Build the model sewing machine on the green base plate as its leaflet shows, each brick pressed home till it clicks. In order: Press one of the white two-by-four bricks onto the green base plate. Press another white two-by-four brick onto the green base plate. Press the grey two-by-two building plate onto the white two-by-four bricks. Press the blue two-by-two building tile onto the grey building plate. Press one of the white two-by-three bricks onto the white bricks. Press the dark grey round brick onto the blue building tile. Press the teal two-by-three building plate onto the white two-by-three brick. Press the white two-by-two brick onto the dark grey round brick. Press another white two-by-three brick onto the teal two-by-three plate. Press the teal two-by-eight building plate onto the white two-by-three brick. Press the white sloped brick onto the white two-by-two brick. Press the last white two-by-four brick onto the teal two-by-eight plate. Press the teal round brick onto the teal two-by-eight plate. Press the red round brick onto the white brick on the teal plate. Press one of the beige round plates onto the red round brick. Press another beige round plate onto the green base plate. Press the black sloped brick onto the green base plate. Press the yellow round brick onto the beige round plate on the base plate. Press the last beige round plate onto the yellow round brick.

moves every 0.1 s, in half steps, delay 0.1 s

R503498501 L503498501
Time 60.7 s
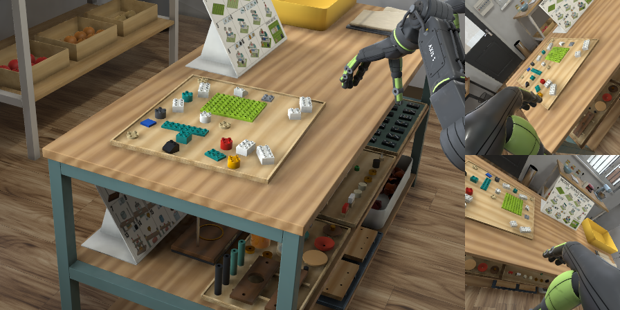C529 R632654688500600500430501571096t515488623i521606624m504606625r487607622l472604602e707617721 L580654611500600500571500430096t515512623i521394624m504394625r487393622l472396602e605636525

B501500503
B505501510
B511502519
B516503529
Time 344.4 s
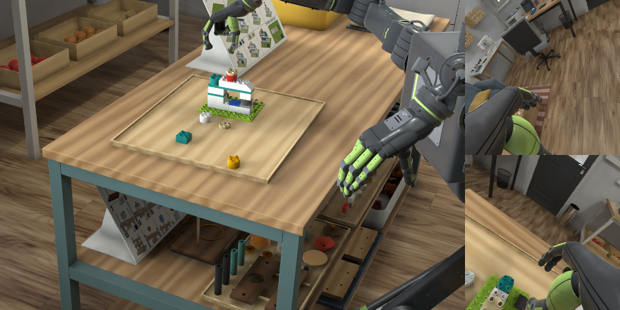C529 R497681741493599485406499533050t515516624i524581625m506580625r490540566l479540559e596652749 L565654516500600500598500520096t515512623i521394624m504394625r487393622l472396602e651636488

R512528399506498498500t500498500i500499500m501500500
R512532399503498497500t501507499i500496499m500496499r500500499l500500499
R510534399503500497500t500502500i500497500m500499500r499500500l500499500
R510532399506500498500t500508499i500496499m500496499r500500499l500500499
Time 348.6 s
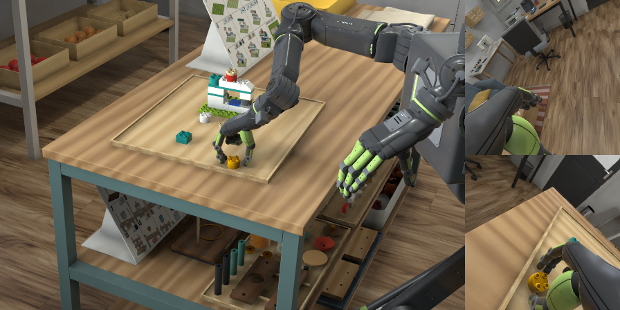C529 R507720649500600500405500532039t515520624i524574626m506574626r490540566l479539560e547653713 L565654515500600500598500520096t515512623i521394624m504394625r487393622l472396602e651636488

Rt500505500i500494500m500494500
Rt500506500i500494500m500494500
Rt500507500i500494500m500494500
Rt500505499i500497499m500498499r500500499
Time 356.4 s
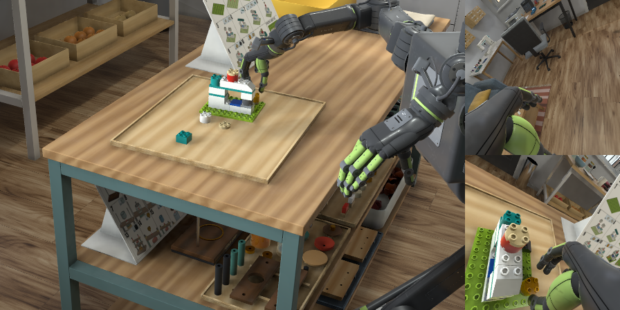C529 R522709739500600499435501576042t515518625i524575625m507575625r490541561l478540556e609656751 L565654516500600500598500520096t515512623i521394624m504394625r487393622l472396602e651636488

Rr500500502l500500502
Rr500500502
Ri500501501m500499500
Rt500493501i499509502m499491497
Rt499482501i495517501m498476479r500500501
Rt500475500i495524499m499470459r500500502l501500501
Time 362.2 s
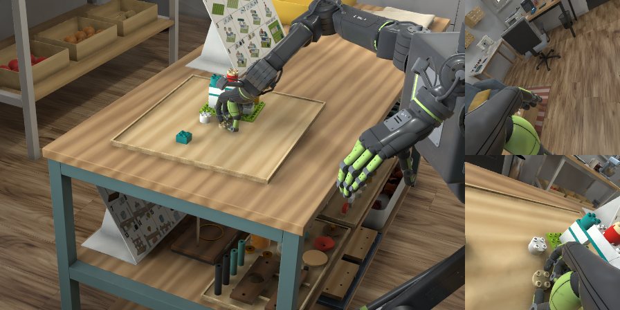C529 R502725702489599494452500588018t517524607i517569608m506544575r490540566l479539560e568654736 L565654515500600500598500520096t515512623i521394624m504394625r487393622l472396602e651636488

Rt500504500
Rt500501500i499500500
Rt501503498i501498498m500500498r500500498l500501498
Ri501497498m500500497r500500497l501500497
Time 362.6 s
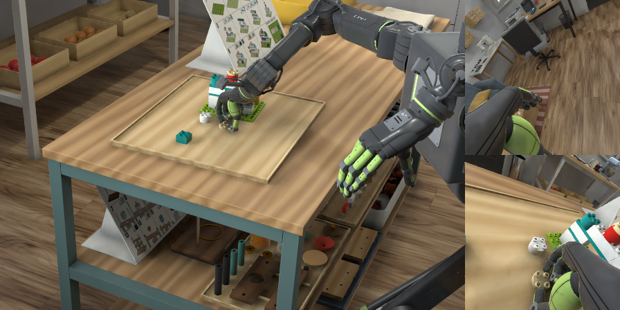C529 R502725702489599494452500588016t516525607i517567608m506544573r490540566l479538560e568654736 L565654515500600500598500520096t515512623i521394624m504394625r487393622l472396602e651636488

Rt501504499i501496499m500500497l501500497
Rm500500497r500500497l501500497
Ri500495499m500500497r500500497
Rm500500497l500501498
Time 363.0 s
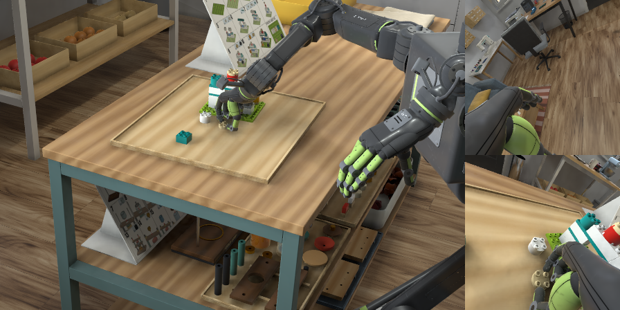C529 R502725702489599494452500588015t517525606i518567608m506544570r490540563l479539556e568654736 L565654515500600500598500520096t515512623i521394624m504394625r487393622l472396602e651636488

Rt499503499m500500497r500501498
R500496500
R500490500r500501498l500501499
R500482500
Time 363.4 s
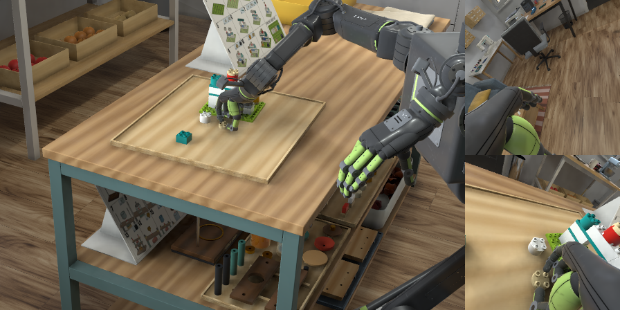C529 R502725702489599494452500588015t517526607i517567608m506544566r490541560l479540554e568654736 L565654515500600500598500520096t515512623i521394624m504394625r487393622l472396602e651637488

R500472500t500504498i501495498m500501498r499501498l500501498
R501466502
R501468502
R502478499m500500498r500501498l500501499
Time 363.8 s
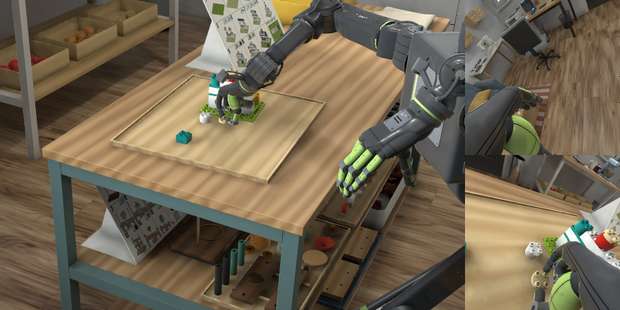C529 R502720702489599494452500588015t517526607i517567608m506545565r490542558l479541553e569653737 L565654515500600500598500520096t515512623i521394624m504394625r487393622l472396602e651636488

R500488500
hold
hold
hold
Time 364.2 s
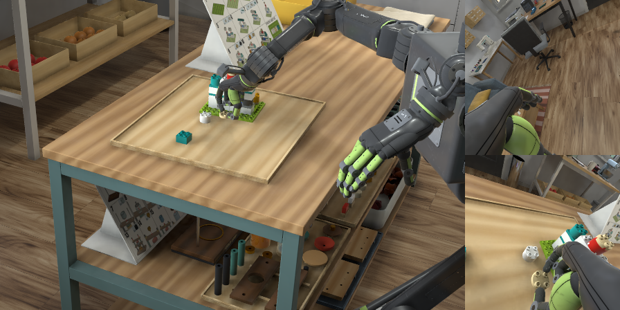C529 R502717702489599494452500588015t517526607i517567608m506545563r490543556l478542551e570652737 L565654515500600500598500520096t515512623i521394624m504394625r487393622l472396602e651636488

R500474500
R500446500e509480505
R502424499500496500500
R501412504502492499500
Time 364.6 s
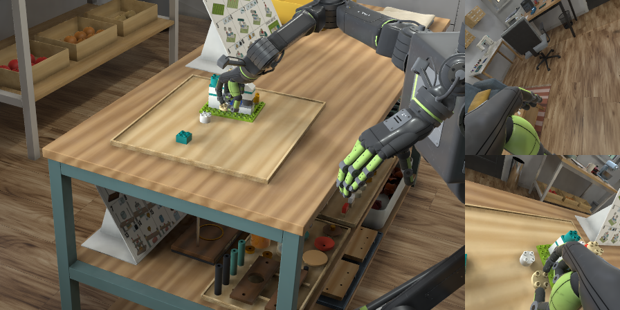C529 R502709702489599494452500588015t517526607i517567608m506545563r490543556l478542551e570650738 L565654515500600500598500520096t515512623i521394624m504394625r487393622l472396602e651636488

R508410514502490499500
R515418528502490499500
R529444553501490497500
R538472571499488498500
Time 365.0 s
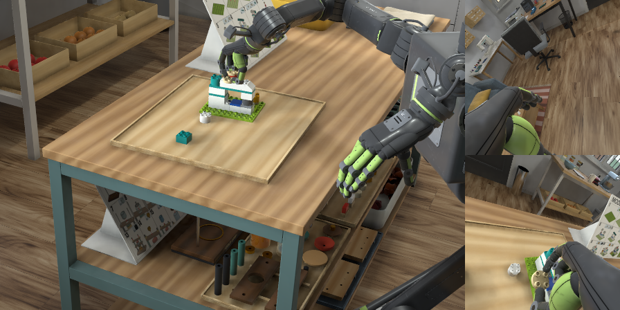C529 R504691707490599494445499584015t517526607i517567608m506545563r490543556l478542551e576647741 L565654515500600500598500520096t515512623i521394624m504394625r487393622l472396602e651636488

R544496579500486500500
R545506583502486499500
R545514581502486499500
R541520578500488500500
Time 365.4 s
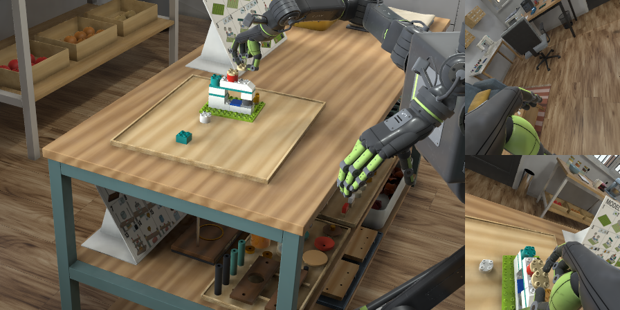C529 R514690724491599493437500578015t517526607i517567608m506545563r490543556l478542551e595652749 L565654516500600500598500520096t515512623i521394624m504394625r487393622l472396602e651637488

R538538569500488500500e585534508
R531556557502488499500
R518570536502490499500
R508576516500492500500
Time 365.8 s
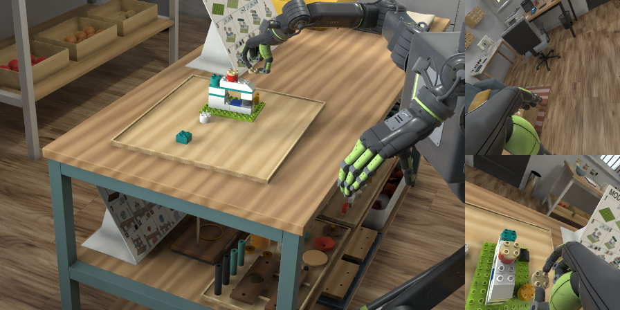C529 R522703739492599493429500571015t517526607i517567608m506545563r490543556l478542551e615659751 L565654516500600500598500520096t515512623i521394624m504394625r487393622l472396602e651637488

R502568506
R500550500500498500500
R499526498
hold
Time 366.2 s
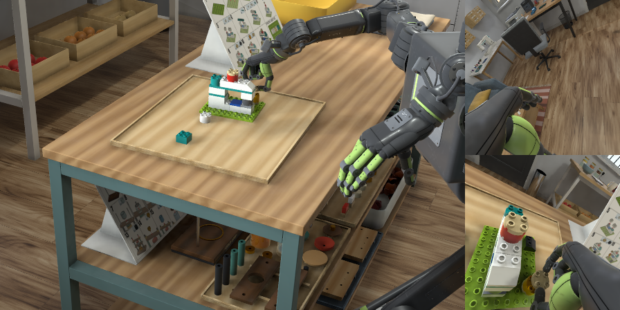C529 R522714740493599493428500569015t517526607i517567608m506545563r490543556l478542551e616658751 L565654516500600500598500520096t515512623i521394624m504394625r487393622l472396602e651637488

hold
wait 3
R497498497
hold
hold
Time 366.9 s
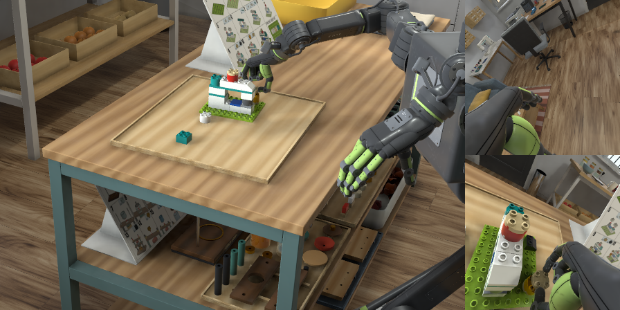C529 R522714740492599493428500569015t517526607i517567608m506545563r490543556l478542551e616658751 L565654516500600500598500520096t515512623i521394624m504394625r487393622l472396602e651636488

hold
R500500500500498500500
R501502497500496500500
R501506497
R501508497
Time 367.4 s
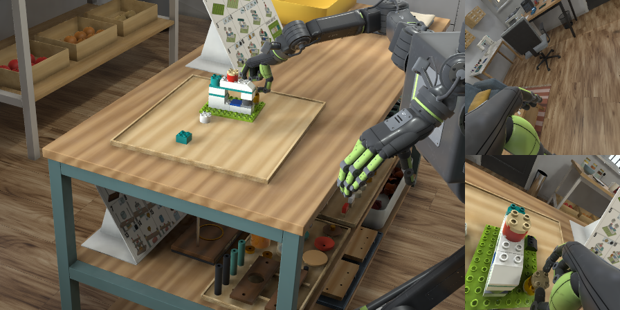C529 R522714739493599493427500568015t517526607i517567608m506545563r490543556l478542551e616658751 L565654516500600500598500520096t515512623i521394624m504394625r487393622l472396602e651636488

hold
hold
hold
R498500501
R498502501502498499500
